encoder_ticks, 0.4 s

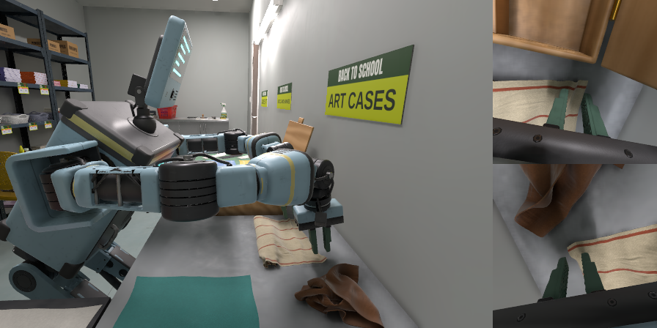R joints 135 28 -101 71 96 -76 -54, 675 -189 35, 18 7 -98, -98 -10 -18, 22. L joints 129 9 -91 73 83 -87 -20, 623 19 34, 20 4 -98, 97 10 20, 22. Torso joints 275. Base. Camera 495 -791 398, -3 97 -23, 100 3 2
3580,2372,893,2858,3144,1185,1435,22,3518,2148,1008,2874,2988,1054,1821,22,275,0,0,2048

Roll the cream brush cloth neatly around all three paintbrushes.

3592,2375,901,2862,3148,1170,1437,22,3530,2149,1018,2878,2995,1039,1822,22,275,0,0,2048
